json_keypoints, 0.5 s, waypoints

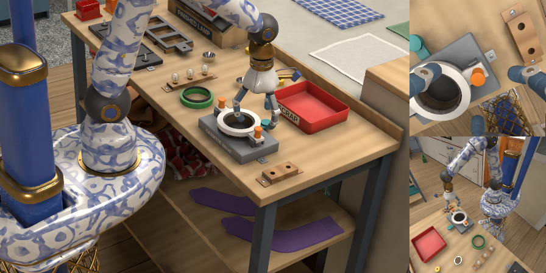R 414 -176 128, 5 -4 -100, -93 -38 -4, 83, tips 0 -54 147, 41 24 147, -41 24 147. Base. Camera -722 -1158 1099, 57 59 -57, 74 -67 5
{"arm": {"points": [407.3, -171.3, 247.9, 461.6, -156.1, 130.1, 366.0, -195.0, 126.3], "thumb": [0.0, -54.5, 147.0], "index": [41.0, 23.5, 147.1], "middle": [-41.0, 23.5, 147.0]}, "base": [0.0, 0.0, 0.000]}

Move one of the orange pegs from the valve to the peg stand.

{"arm": {"points": [417.0, -176.5, 215.8, 449.4, -163.2, 95.4, 381.5, -190.3, 96.3], "thumb": [0.0, -36.6, 146.6], "index": [26.7, 15.2, 145.6], "middle": [-26.7, 15.1, 145.6]}}
